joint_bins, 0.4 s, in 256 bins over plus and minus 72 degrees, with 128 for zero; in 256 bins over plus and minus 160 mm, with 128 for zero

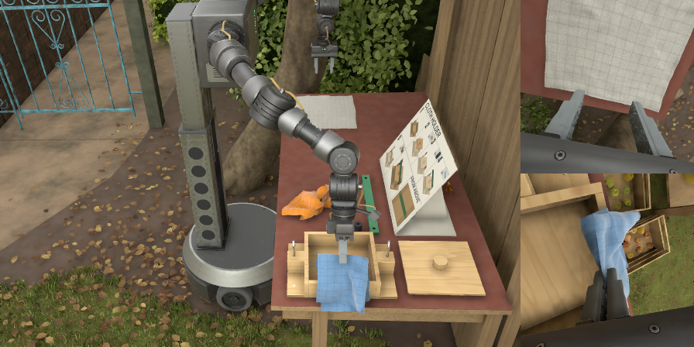R joints 87 65 -122 51 -58 0 -100, 448 -788 922, 1 -35 -94, 2 -94 35, 3. L joints 101 44 -121 129 -67 -8 83, 398 294 972, 0 0 -100, -100 -3 0, 54. Torso joints 824. Base. Camera 373 -1808 1968, -11 80 -59, 99 10 -5

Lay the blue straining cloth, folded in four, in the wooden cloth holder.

122 127 130 131 131 129 133 13 128 128 128 128 128 128 128 126 128 128 128 128
